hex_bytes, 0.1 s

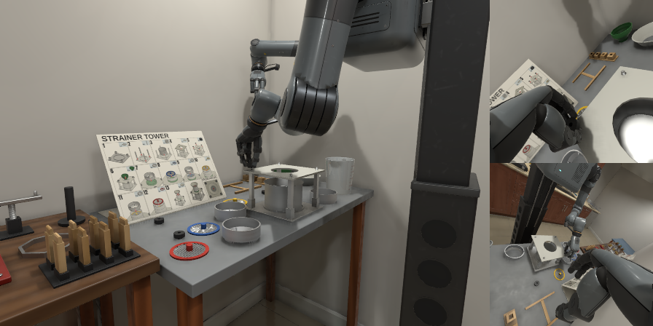R 69 -93 1299, 0 100 0, -15 0 -99, 63, tips 17 7 124, 27 86 125, 6 86 125, -13 40 67. L 20 146 958, 0 100 -2, 52 -1 -85, 22, tips 17 -27 123, 25 -65 124, 6 -67 124, -14 -43 56. Base. Camera 312, 0 15 99, 100 0 0

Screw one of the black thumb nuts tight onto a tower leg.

8008008008008008005818008008008008008008008008008008008007F87FE802800800800ED88007F3800800800800800817805800800800800800800
